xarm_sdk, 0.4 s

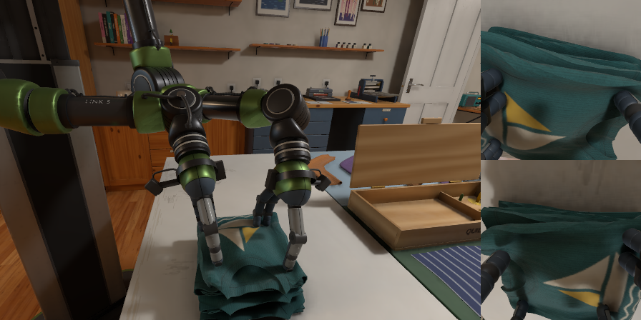R 471 153 76, 27 2 -96, -84 50 -22, 100, tips 0 -56 146, 12 62 145, -12 61 146. L 541 242 68, -6 -16 -98, 88 -47 2, 100, tips 0 59 146, 12 -60 147, -12 -58 147. Base. Camera 740 -55 362, -65 66 -37, 70 71 3
right.set_servo_cartesian([470.7, 152.7, 75.8, -167.0, 8.9, -118.8])
right.set_gripper_position(676)
right.move_thumb(0.0, -56.0, 145.7)
right.move_index(11.5, 62.0, 145.4)
right.move_middle(-11.5, 60.8, 146.1)
left.set_servo_cartesian([541.1, 242.0, 67.6, 178.8, 10.0, 61.7])
left.set_gripper_position(676)
left.move_thumb(0.0, 58.5, 145.8)
left.move_index(11.5, -59.8, 146.6)
left.move_middle(-11.5, -57.8, 147.0)
base.move(0.0, 0.0, 0.0)

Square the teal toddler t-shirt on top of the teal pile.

right.set_servo_cartesian([476.7, 149.3, 71.9, -170.5, 8.9, -119.0])
right.set_gripper_position(785)
right.move_thumb(0.0, -63.1, 145.7)
right.move_index(11.5, 72.9, 144.4)
right.move_middle(-11.5, 68.3, 145.2)
left.set_servo_cartesian([545.2, 240.3, 66.5, 179.3, 9.9, 62.2])
left.set_gripper_position(758)
left.move_thumb(0.0, 63.8, 145.8)
left.move_index(11.5, -67.9, 145.5)
left.move_middle(-11.5, -63.2, 147.0)
